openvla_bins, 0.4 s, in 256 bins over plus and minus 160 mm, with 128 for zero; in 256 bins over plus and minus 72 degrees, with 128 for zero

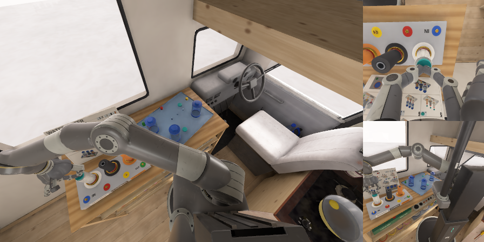R -570 293 655, 0 55 83, -87 41 -28, 0, tips 0 -12 175, 30 124 157, 0 7 177, -30 124 158. Base. Camera 900, 0 -55 -84

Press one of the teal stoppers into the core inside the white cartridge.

128 129 130 128 128 128 0 128 145 116 128 120 134 128 106 106 128 119 135 128 128 128
